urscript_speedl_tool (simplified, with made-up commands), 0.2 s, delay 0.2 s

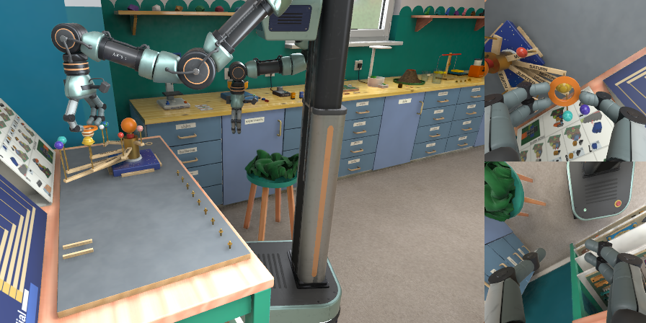R -18 431 1394, 0 100 3, -7 3 -100, 60, tips 0 -39 146, 12 38 146, -12 38 146. L -422 283 890, 0 100 0, -23 0 -97, 38, tips 0 28 130, 12 -28 131, -12 -27 130. Base. Camera 477, 0 39 92, 100 -1 0

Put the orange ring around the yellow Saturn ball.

right: speedl(in_tool([0.000, 0.000, 0.000, 0.00, 0.00, 0.00]), a=5)
right: rq_move(134)
right: set_thumb([0.000, 0.000, 0.000])
right: set_index([0.000, 0.000, 0.000])
right: set_middle([0.000, 0.000, 0.000])
left: speedl(in_tool([-0.001, 0.000, 0.006, 0.00, 0.00, 0.00]), a=5)
left: rq_move(208)
left: set_thumb([0.000, 0.000, 0.000])
left: set_index([0.000, 0.000, 0.000])
left: set_middle([0.000, 0.000, 0.000])
set_base([0.000, 0.000, 0.00])
